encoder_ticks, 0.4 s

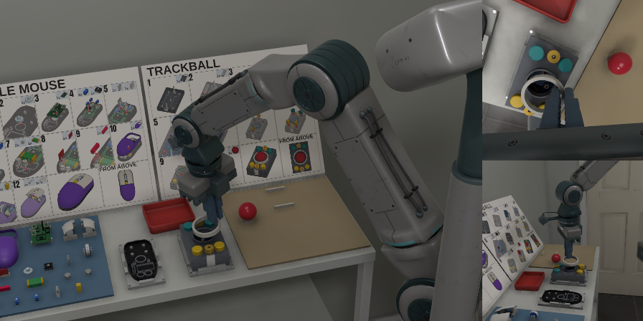R joints -24 28 -11 101 -4 52 6, 552 103 908, 2 -15 -99, 19 -97 15, 5. Torso joints 452. Camera -543 784 1857, 70 -47 -54, -57 -82 -2
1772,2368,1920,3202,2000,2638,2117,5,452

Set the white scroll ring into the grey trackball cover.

1766,2385,1922,3191,2000,2632,2129,0,452
